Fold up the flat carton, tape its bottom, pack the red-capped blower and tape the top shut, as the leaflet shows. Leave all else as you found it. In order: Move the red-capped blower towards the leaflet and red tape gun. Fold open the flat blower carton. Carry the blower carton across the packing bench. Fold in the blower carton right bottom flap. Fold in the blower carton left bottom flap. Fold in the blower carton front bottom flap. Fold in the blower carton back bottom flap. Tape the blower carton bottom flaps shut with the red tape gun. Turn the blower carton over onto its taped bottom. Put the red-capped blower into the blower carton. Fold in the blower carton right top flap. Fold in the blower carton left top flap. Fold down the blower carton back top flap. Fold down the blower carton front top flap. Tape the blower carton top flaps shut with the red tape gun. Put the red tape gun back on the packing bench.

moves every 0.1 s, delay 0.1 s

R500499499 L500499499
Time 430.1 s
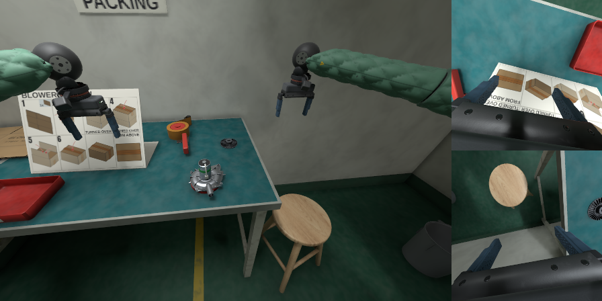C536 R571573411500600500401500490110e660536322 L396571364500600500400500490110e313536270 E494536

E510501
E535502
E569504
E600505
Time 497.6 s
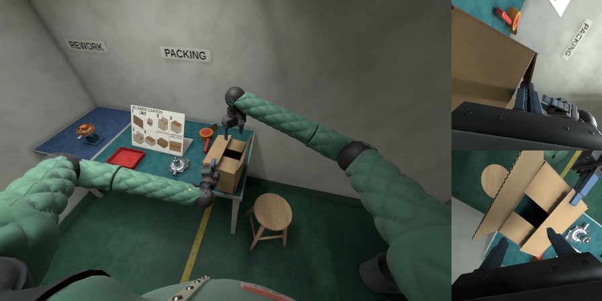C546 R511640408500600500412500453080e613605336 L486661385517504598475403508003e362609330 E505546

R514494503500520500500
R518495503500519500500
R519497502500519500500
R518497502501519500500
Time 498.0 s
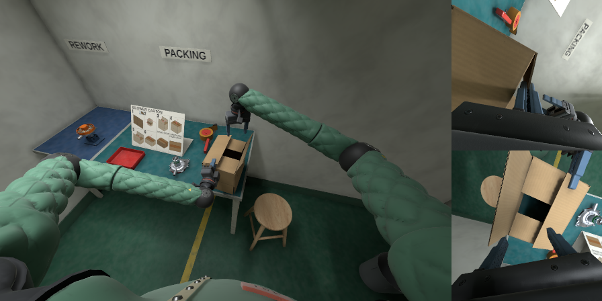C546 R515638409500600500403500476080e616605334 L486661385517504598475403508003e362609330 E505546

R518497502501520500500
R518497502500520500500e507497498
R519497502500519500500e511486501
R519497503500519500500e511487500
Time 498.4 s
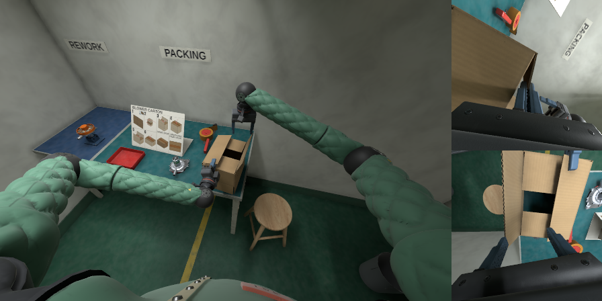C546 R522638411500600500400500504080e619606332 L486661385517504598475403508003e361609330 E505546

R517502503500519500500e505498498
R509522502500513500500e498511496
R500539502
R497532500500501500500
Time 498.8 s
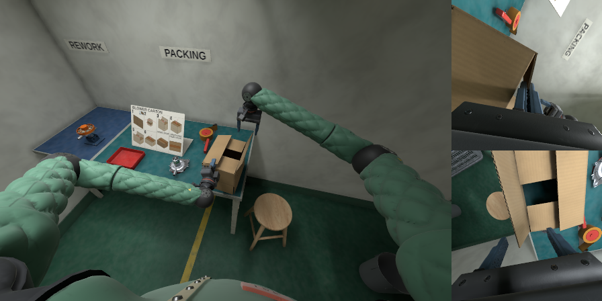C546 R529641413500600500405500532080e623604330 L486661386517504598475403508003e361609330 E505546

hold
R500499499
hold
R499498499
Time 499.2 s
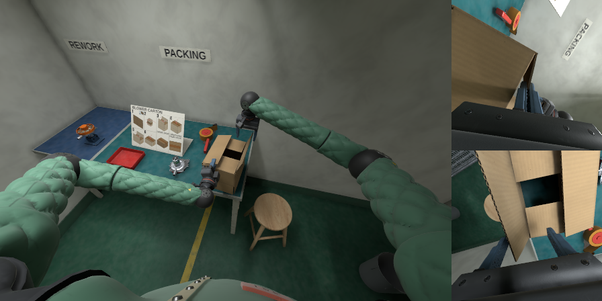C546 R528649413500600500406500533080e622608329 L486661385517504598475403508003e361609330 E505546

R491496502
R481494506
R472494508
R469498509
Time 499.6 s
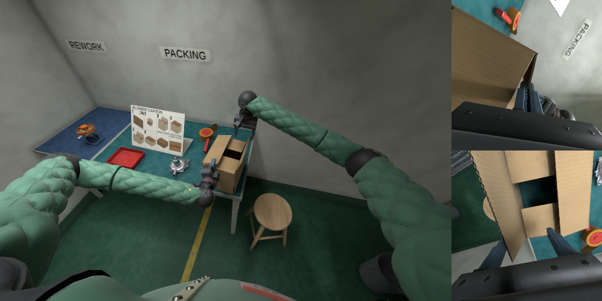C546 R524648414500600500406500533080e619608331 L486661386517504598475403508003e361609330 E505546

R471504508
R473509508
R477513506e474503509
R482516504
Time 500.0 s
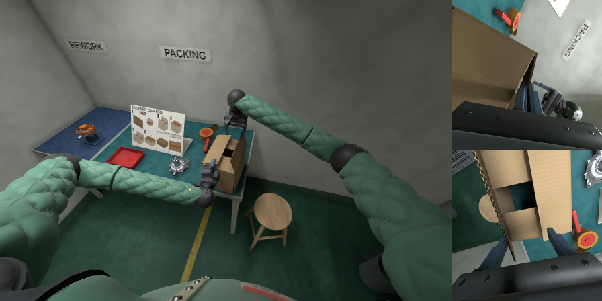C546 R513649419501600500406501533081e608608336 L486661386517504599475403508003e362609330 E505546

R488519503
R492521501
R496521500
R499518499 L501499498500500500513
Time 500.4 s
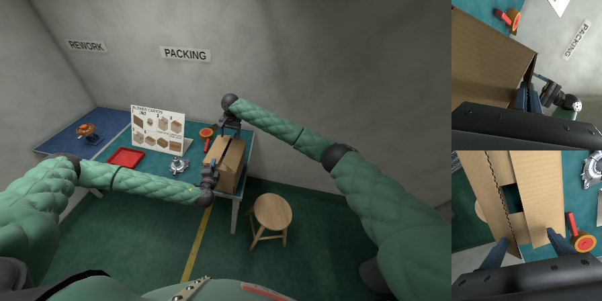C546 R507656421501600500406501533080e602610338 L486661386517504599475403508003e362609330 E505546

R501512499 L501498499
hold
L501498499
L500501497
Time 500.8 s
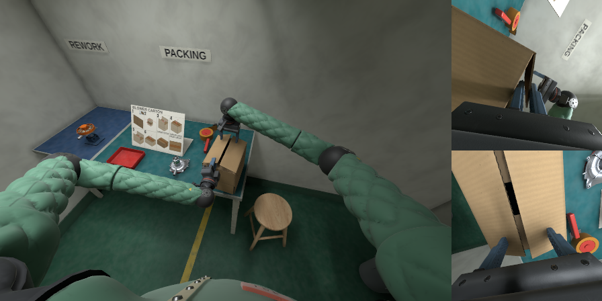C546 R506660421501600500406501533080e601612337 L487661386517504599475403508012e362609330 E505546

L497501488
L494501477
L491501470e492501492
L492498470
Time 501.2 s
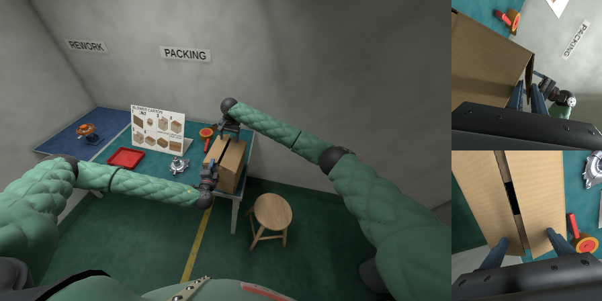C546 R506660421501600500406501533080e601612337 L485661382517504599475403508016e360610328 E505546

L492498471
R502503498 L493498474
R503507498 L496498483
R503511498
